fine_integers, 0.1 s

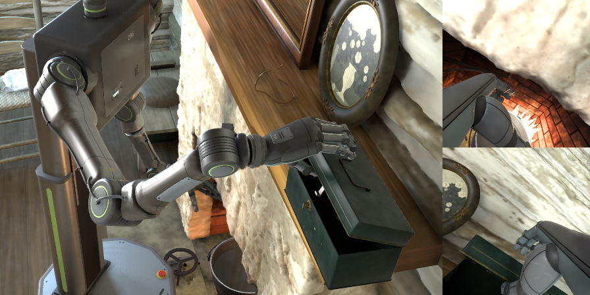R 820 -405 1600, 63 43 -64, 53 37 77, 66, tips 18 13 148, 25 97 149, 5 97 149, -15 98 145, -33 100 130. L 328 279 661, 80 -47 -36, -51 -86 0, 114, tips 18 13 147, 25 -124 148, 5 -124 149, -15 -125 145, -33 -123 122. Camera 917 -1396 2388, -25 74 -63, 93 37 7
81950,-40456,159957,11775,22438,10427,6614,1783,1318,14783,2492,9699,14923,482,9725,14916,-1477,9772,14467,-3256,10040,12980,32839,27888,66095,22930,-6240,15683,11420,1790,1258,14702,2509,-12407,14843,476,-12448,14911,-1494,-12528,14465,-3344,-12295,12239

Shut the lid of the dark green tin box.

81087,-40977,157808,11687,22269,10670,6515,1796,1372,14782,2488,9682,14922,485,9732,14914,-1475,9807,14463,-3259,9979,12976,32828,27879,66097,22935,-6228,15693,11420,1790,1258,14702,2509,-12407,14843,476,-12447,14911,-1494,-12528,14465,-3344,-12295,12239
